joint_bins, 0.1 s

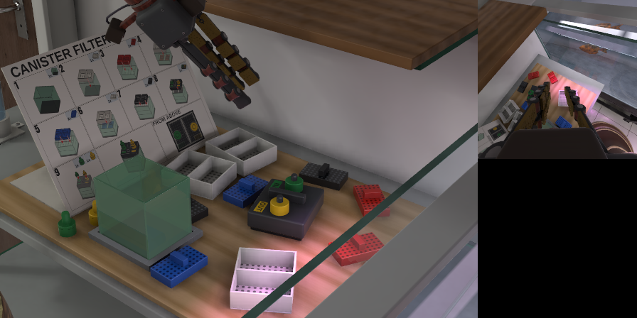R joints -3 -12 15 124 -47 24 87, 551 -52 1232, 56 -27 -78, -63 -75 -20, 32. Torso joints 302. Base. Camera -44 -833 1681, 53 69 -50, 79 -61 0

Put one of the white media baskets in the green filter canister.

128 129 129 128 125 127 131 63 120 128 128 128
